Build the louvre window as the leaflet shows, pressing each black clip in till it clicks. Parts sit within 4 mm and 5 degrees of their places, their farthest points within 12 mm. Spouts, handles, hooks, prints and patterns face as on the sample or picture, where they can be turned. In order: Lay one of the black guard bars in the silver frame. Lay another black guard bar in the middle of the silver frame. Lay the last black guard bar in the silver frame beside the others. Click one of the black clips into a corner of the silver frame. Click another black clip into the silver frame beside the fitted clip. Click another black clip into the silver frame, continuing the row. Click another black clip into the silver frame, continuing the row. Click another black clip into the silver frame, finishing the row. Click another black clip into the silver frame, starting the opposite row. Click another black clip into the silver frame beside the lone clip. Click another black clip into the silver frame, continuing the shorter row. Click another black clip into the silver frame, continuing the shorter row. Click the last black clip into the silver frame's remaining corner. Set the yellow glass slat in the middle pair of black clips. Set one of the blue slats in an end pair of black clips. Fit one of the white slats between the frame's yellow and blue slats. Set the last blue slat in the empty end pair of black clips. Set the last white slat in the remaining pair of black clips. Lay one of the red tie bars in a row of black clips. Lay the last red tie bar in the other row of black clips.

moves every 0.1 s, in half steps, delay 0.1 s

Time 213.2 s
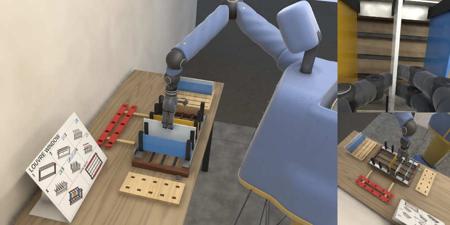C533 R505758621499600495475495403000t500488676i515509678m485509678e579626691

R503528496e492526502
R501518497e497518504
R498510496e500512504
R500504496e498508501
hold
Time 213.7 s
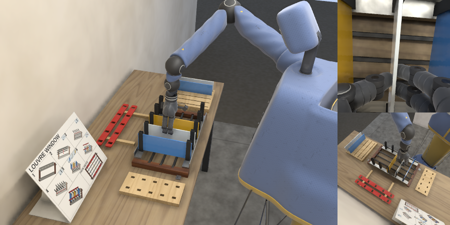C533 R505765621498600495475495403000t500488676i515509678m485509678e577631692

R501498497
hold
R501500497t500522489i500482491m500479489
Rt500508497i500494497m500492497
R501498497t500499500i500501500m500501500
R501496497t500498500i500502500m500502500
R501492497t500497500i500503500m500503500
R501476497t500496500i500503500m500503500
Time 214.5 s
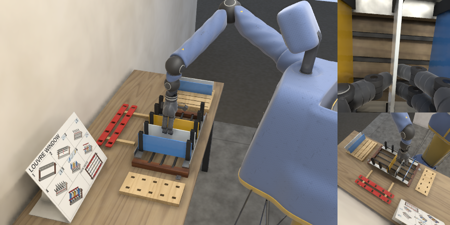C533 R505765621498600495475495403003t500486676i515512678m485511678e577631692

R501452497t500490500i500509500m500510500
R501424502t500492500e525454501
R505410513e538444505
R512422546t500499500i500503500e559452519
R521446577
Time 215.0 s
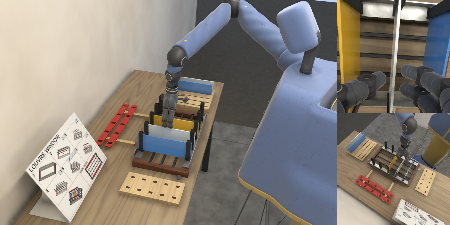C533 R505751622498600495475495403021t500477676i515520678m485521678e582622692

R526472599
R526488604501500497500
R526500604e565504530
R525506602e564504528
R525508602e560508526
